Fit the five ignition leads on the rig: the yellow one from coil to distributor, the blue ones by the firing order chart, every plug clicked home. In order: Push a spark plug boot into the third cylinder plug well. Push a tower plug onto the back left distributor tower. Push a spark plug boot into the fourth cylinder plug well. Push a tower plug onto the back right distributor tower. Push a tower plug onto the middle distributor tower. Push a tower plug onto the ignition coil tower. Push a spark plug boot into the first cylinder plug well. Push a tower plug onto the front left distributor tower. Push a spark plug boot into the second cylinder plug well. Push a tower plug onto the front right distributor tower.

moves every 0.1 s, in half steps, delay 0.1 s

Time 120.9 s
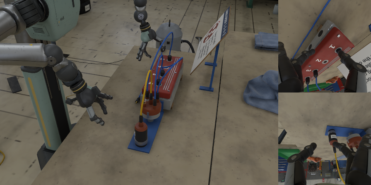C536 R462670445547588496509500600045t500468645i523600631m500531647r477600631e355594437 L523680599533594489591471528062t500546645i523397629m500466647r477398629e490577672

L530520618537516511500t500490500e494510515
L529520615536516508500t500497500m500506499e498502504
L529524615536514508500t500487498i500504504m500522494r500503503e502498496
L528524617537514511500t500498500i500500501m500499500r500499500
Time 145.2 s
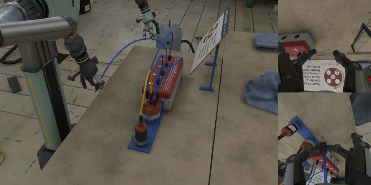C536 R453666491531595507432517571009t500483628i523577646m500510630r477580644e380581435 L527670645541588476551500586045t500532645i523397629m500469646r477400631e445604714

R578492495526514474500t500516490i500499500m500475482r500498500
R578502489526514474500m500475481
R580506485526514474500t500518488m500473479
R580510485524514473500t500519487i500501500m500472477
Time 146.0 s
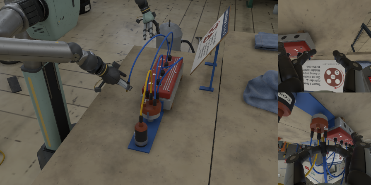C536 R488665489566569529454507588009t500484628i523578646m500510631r477577645e377590435 L527670645541588476551500586045t500532645i523397629m500469646r477400631e445604714

R570528498520512478500
R550530503512508486500
R527526507
R510516506502500496500t500518488m500473479r500499500
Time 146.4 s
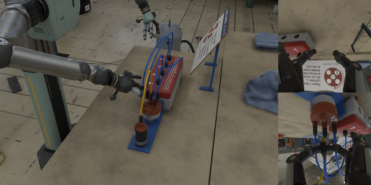C536 R505671488578554532462500593009t500484628i523578646m500510631r477578645e389595436 L527670645541588476551500586045t500532645i523397629m500469646r477400631e445604714

Rt500514491i500499500m500478485r500497501
Rt500511493i500497501m500482489r500495502
Rt500509495i500498501m500486492r500497501
Ri500499500r500500501
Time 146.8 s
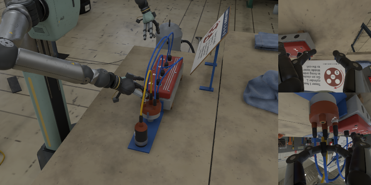C536 R505672489579553532462500593009t500483628i523576646m500510631r477575646e389596436 L527670645541588476551500586045t500532645i523397629m500469646r477400631e445604714

R498506499i500501499r500502499
R496516500502500501500
R495524502
R495524502503500499500
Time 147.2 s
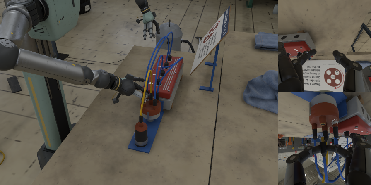C536 R505675489578553532462500592009t500483628i523576646m500510631r477576646e390597436 L527670645541588476551500586045t500532645i523397629m500469646r477400631e445604714

R496524500e504518502
R496524500i500501500r500502500
R496522500502498501500
R497516501
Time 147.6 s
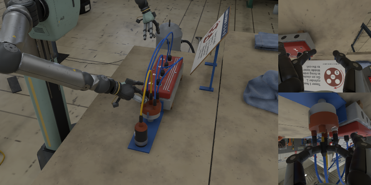C536 R505680489579552533462499592009t500483628i523577645m500510631r477577645e391600436 L527670645541588476551500586045t500532645i523397629m500469646r477400631e445604714

R498512499500500500500
R498510499
R498510499
Rt500511493m500483489
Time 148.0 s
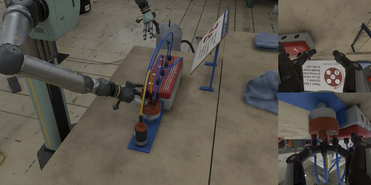C536 R505683489578552534461498592009t500483628i523577645m500510631r477578645e392601437 L527670645541588476551500586045t500532645i523397629m500469646r477400631e445604714

Rt500513492m500480487
Rt500515491m500478485
Rt500517489m500475482
R496506498t500519487m500472478
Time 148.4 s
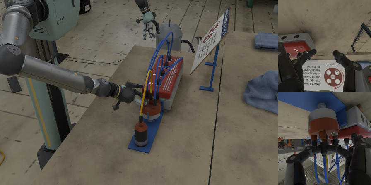C536 R505683489578552534461498592009t500483628i523577645m500510631r477578645e392602437 L527670645541588476551500586045t500532645i523397629m500469646r477400631e445604714

R496512500
R496518500
R496526498
R496532498
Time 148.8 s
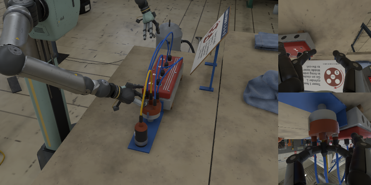C536 R505684489579552534461499592009t500484628i523577645m500510631r477578645e393602437 L527670645541588476551500586045t500532645i523397629m500469646r477400631e445604714

R496532500
R496528500t500518488m500471476
hold
hold
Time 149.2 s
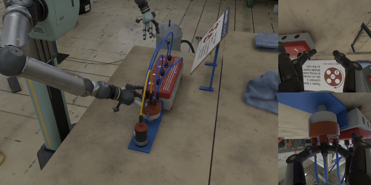C536 R505685489579551534461499592009t500484628i523577645m500510630r477578645e394603437 L526670646541588476551500586045t500532645i523397629m500469646r477400631e445603714

R496518498
R496510498
R498502499
R498496499
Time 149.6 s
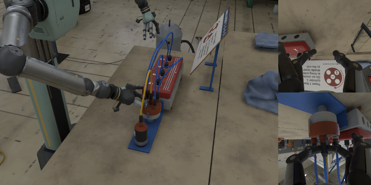C536 R505685489578552534461499592009t500484628i523577645m500510630r477578645e393603437 L527670646541588476551500586045t500532645i523397629m500469646r477400631e445603714

R500494500
hold
hold
R500498500t500514491m500477483
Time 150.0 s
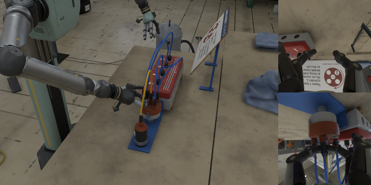C536 R505685489578553534461498592009t500484628i523577645m500510630r477578645e393603437 L527670645541588476551500586045t500532645i523397629m500469646r477400631e445604714

R500500500t500505497m500491495
Rt500499500m500499500
R496498498m500501500
R483488493t500499500
R464474488t500499500
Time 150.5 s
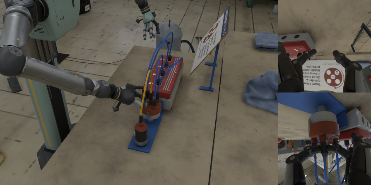C536 R505685489578552534461498592011t500482628i523577645m500511631r477578645e393603437 L527670645541588476551500586045t500532645i523397629m500469646r477400631e445604714

R438464483t500497499m500502499
R417462486t500494500i500510495m500508500r500510495
R407466490t500491501i500516491m500511500r500514492
R405470496t500490501i500520488m500513500r500514492
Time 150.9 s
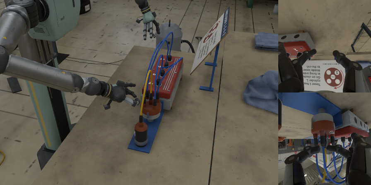C536 R493679486578552533462498592016t500480628i523579645m500514630r477580645e378600435 L527670645541588476551500586045t500532645i523397629m500469646r477400631e445604714

R404474502t500488502i500513491m500513500r500512492
R407476505t500489505i500510492m500512502r500511492
R410480504t500492503r500508493
R417482503t500497501i500504497r500506495e406494535
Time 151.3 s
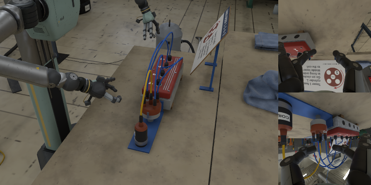C536 R472673486578552534462498592042t500468630i523597634m500528631r477596635e354597438 L527670645541588476551500586045t500532645i523397629m500469646r477400631e445604714

R438486505t500500499m500502500r500503497
R462492504500500500500i500504496r500504496
R480500501i500503497r500503497
Rr500504496
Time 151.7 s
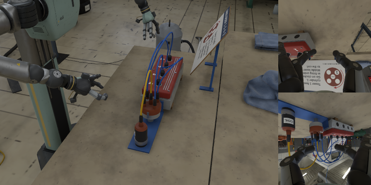C536 R459670487578552533462498592050t500465631i523600632m500533632r477600632e338596444 L526670645541588476551500586045t500532645i523397629m500469646r477400631e445603714

Ri500502498r500504496
hold
hold
hold
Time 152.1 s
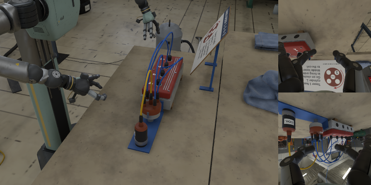C536 R458670487578552534462498592050t500466631i523602629m500533632r477600632e337596444 L527670645541588476551500586045t500532645i523397629m500469646r477400631e445603714

hold
hold
hold
hold
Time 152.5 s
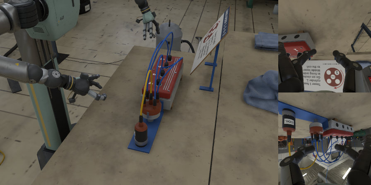C536 R458670487578552534462498592050t500466631i523602629m500533632r477600632e337596444 L527670645541588476551500586045t500532645i523397629m500469646r477400631e445603714

hold
hold
hold
hold
